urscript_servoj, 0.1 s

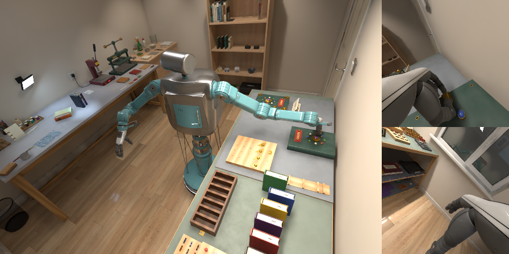R joints 25 54 -12 124 43 -86 34, 464 -326 128, 0 0 -100, 100 0 0, 96, tips 15 -12 123, 21 106 124, 4 106 125. L joints -17 46 78 62 -10 -90 103, -45 839 57, 0 34 -94, 99 -10 -4, 7, tips 18 -30 106, 18 -60 108, 6 -43 67. Torso joints 328. Base. Camera 1102 554 1014, -67 -38 -63, -37 92 -15
servoj([0.4303, 0.9343, -0.2128, 2.1726, 0.7466, -1.4995, 0.5937]) # right
rq_move(0) # right
set_thumb([0.015, -0.012, 0.123]) # right
set_index([0.021, 0.106, 0.124]) # right
set_middle([0.004, 0.106, 0.125]) # right
servoj([-0.2907, 0.8034, 1.3586, 1.0741, -0.1738, -1.5628, 1.7995]) # left
rq_move(237) # left
set_thumb([0.018, -0.030, 0.106]) # left
set_index([0.018, -0.060, 0.108]) # left
set_middle([0.006, -0.043, 0.067]) # left
set_torso([0.328])
set_base([0.000, 0.000, 0.0000])

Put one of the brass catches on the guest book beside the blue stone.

servoj([0.4323, 0.9332, -0.2146, 2.1731, 0.7455, -1.5013, 0.5945]) # right
servoj([-0.2855, 0.8043, 1.3534, 1.0593, -0.1758, -1.5495, 1.8044]) # left
rq_move(245) # left
set_thumb([0.018, -0.032, 0.106]) # left
set_index([0.019, -0.057, 0.106]) # left
set_base([0.000, 0.000, 0.0003])
